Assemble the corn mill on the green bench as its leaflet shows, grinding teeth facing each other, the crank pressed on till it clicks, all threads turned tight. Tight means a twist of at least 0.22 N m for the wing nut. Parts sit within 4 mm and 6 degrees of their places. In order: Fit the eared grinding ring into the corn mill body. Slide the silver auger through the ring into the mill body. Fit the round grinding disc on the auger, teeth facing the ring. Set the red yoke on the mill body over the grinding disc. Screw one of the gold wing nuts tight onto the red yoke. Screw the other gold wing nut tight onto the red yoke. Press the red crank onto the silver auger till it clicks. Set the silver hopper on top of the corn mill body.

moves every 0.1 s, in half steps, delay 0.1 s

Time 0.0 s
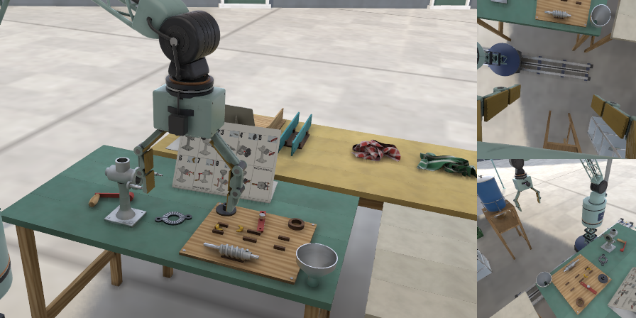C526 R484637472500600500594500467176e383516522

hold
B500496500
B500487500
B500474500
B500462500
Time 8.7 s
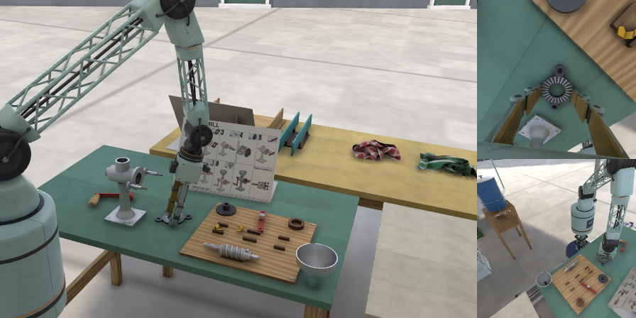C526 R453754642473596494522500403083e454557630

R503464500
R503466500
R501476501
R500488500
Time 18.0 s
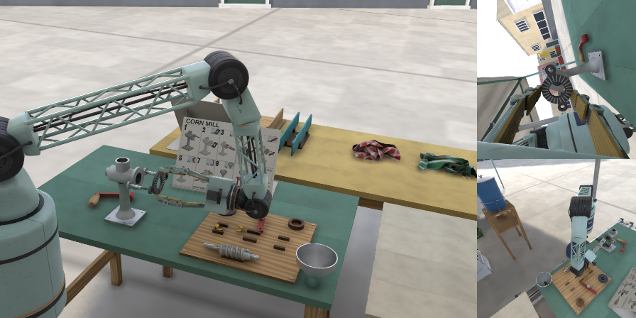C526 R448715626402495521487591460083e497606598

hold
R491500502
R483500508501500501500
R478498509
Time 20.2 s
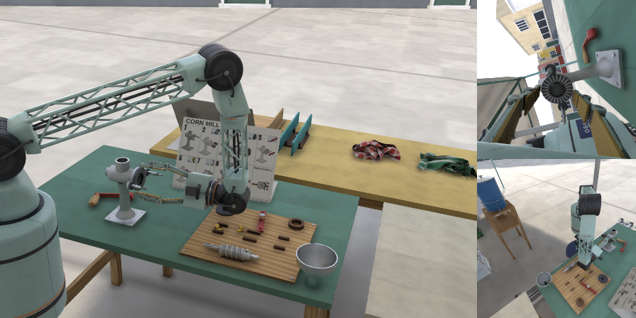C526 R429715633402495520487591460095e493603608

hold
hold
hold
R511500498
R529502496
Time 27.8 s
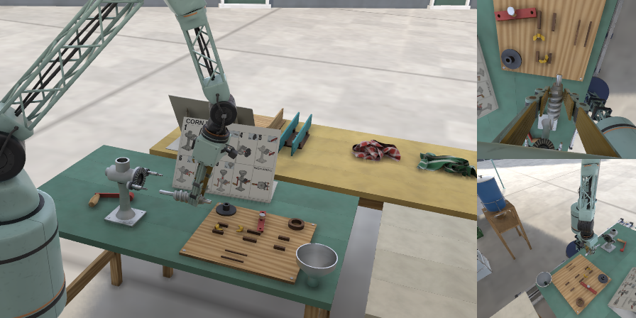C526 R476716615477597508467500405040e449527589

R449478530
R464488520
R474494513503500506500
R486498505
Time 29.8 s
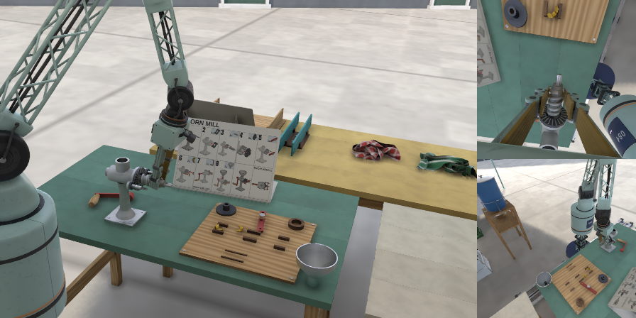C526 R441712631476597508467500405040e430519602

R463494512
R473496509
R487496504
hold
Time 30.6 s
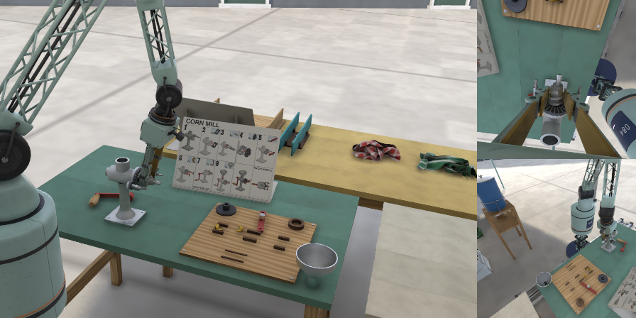C526 R433712634475596509468500405040e426518605

hold
hold
R501500499
R512500495
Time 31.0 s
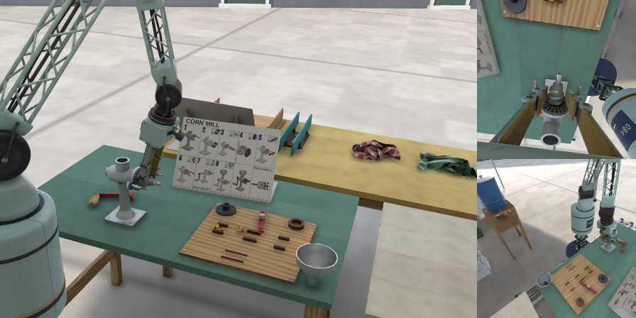C526 R433712634475596509467500406050e426518605

R524500491
R542502486
R549504482
R545504484
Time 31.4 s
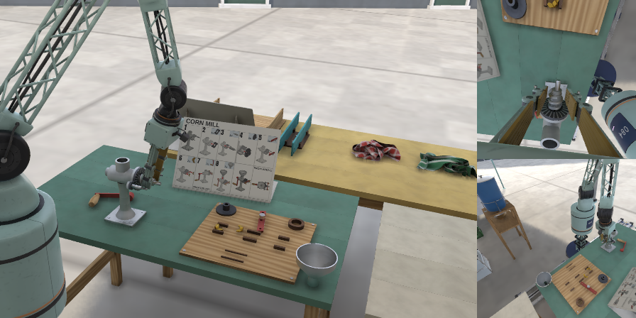C526 R438712632475596509467500406050e429518603

R530502489
R514500495
R504500499
hold
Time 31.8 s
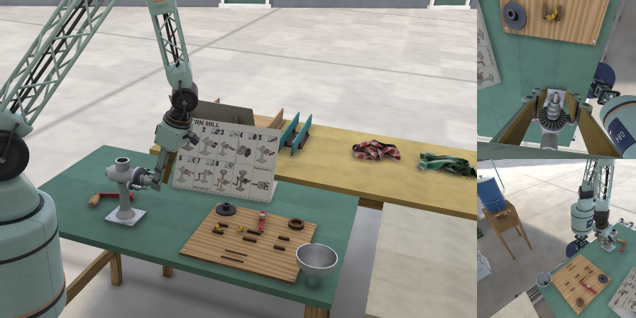C526 R445712629474596509467500406050e433520600

R500500500499500499460
R500500500499500499460
R499500501500500500460
R500500500500500500460
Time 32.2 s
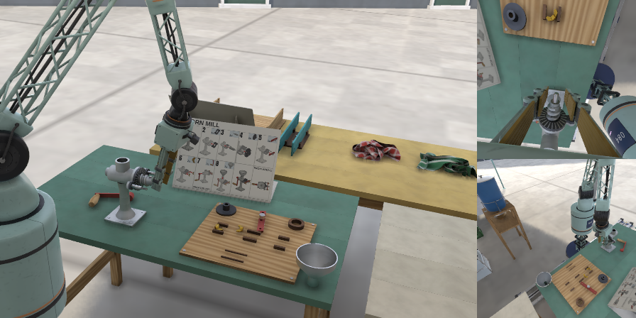C526 R445713629475596509467500406040e433520600

hold
R500500500
R497500500
R487500504
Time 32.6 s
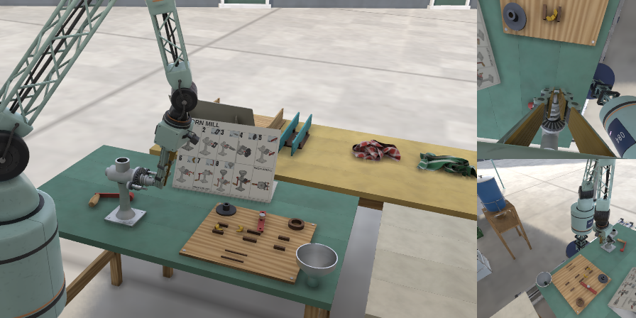C526 R445713629475596509467500406013e433520600

R477498507
R467498511
R461498514
R461498514
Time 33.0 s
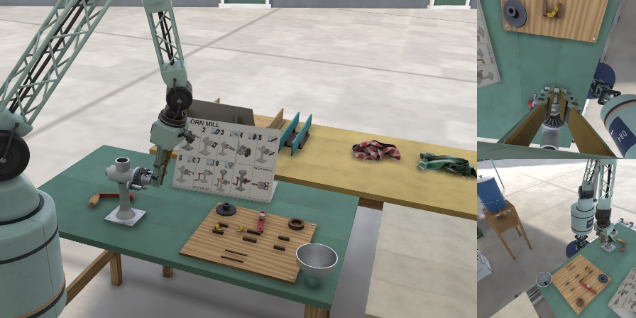C526 R441712631476597509466500406013e430519602

R470498511
R476500509
R478498506
R487498504
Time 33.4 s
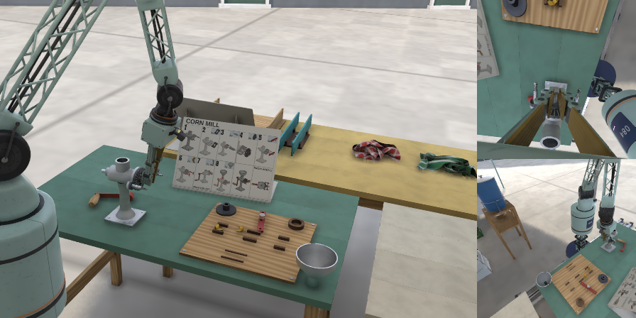C526 R434712633476597508467500406013e426518605

hold
hold
R497498500501500501513
hold
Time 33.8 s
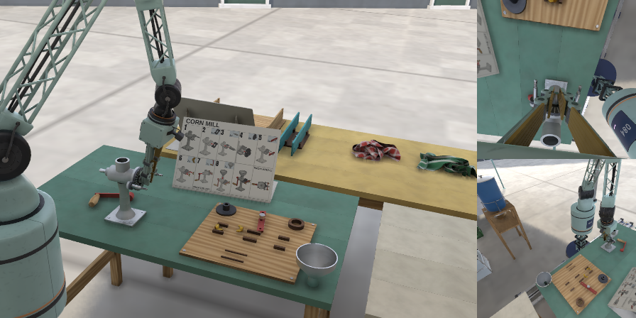C526 R432712634476597508467500406013e425518605

hold
R499500501
hold
R501500501
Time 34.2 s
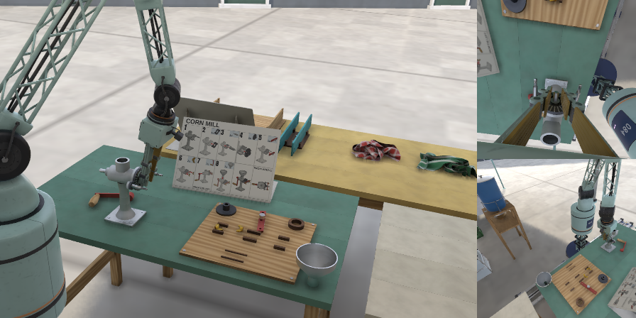C526 R432712634476597509467500406027e425517605

hold
hold
hold
R512500495
R529500490500498500500
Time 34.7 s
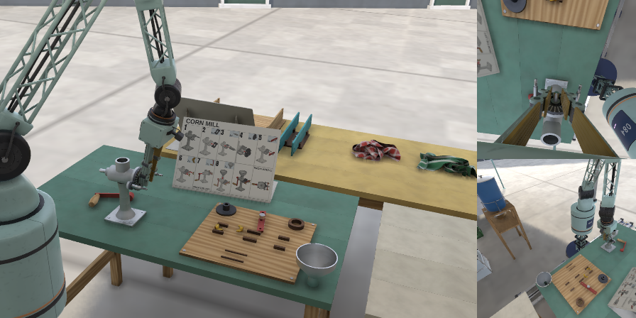C526 R432712634475597509467500406027e425517605

R552502485500496500500
R571506486500494497500
R591514496500484494500
R602522508503474492500
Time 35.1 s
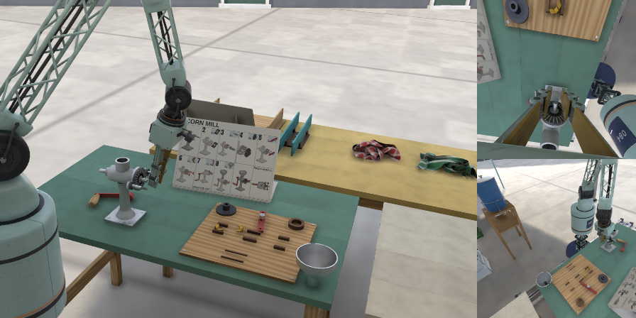C526 R443712631476597509469501405027e431519602

R604526516503468489500
R604526516502466487500
R602526520502466485500
R604528525504464483500
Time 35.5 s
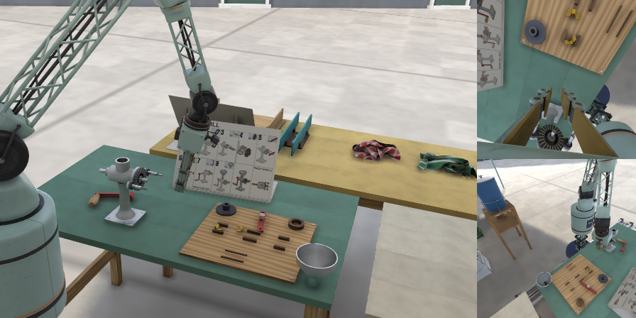C526 R465717634479597506492504400027e442527603

R599530531504460483500
R596534540502456482519
R584538551502452482500
R570538558502450482500
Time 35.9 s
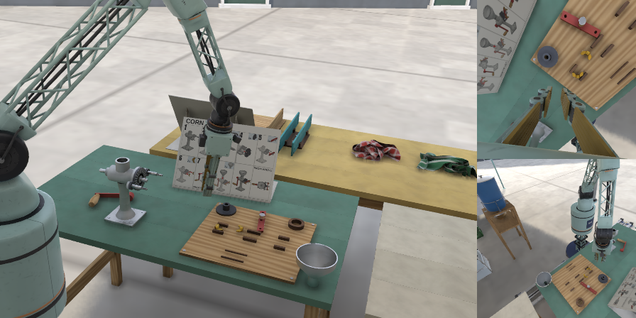C526 R488724640486599503523506403027e450537608

R557538562501450480500
R545534559501454480500
R530526545502466485500
R520516531502478490500
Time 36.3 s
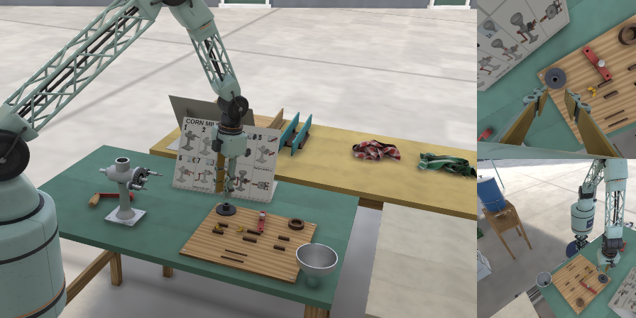C526 R501732652495600500557502418046e454547618

R506508516502488493500
R501502507
hold
hold
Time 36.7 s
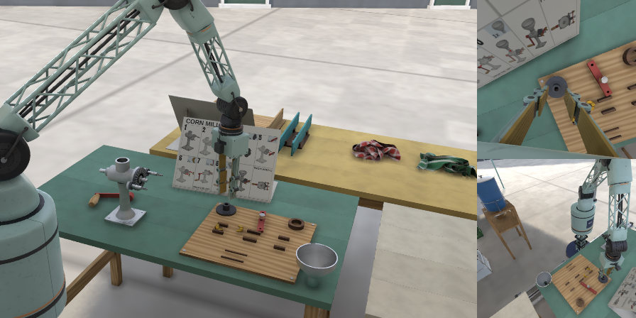C526 R503734656499600500566500425046e454549621

R500512500
R500522500
R500540500
R499548501
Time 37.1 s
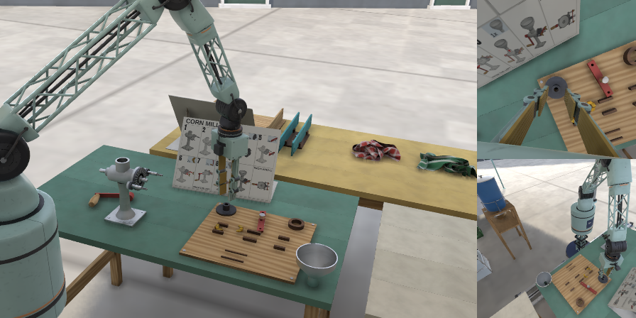C526 R503737656500600500566500425046e455550622

R500548500
R501538501
R500526500
R500520500
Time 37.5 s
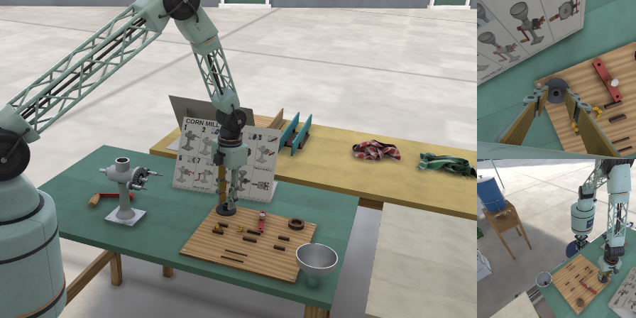C526 R503746656499600500566500425046e459557625

R500510500
hold
hold
R499500499501500499460
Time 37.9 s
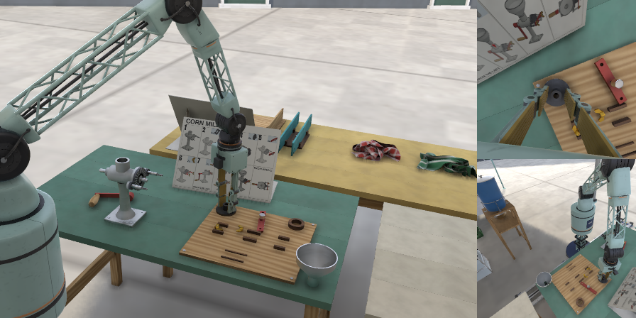C526 R503749657500600500566500425046e460559625

R500500500500500500460
R500500500500500500460
R500500500500500500461
hold
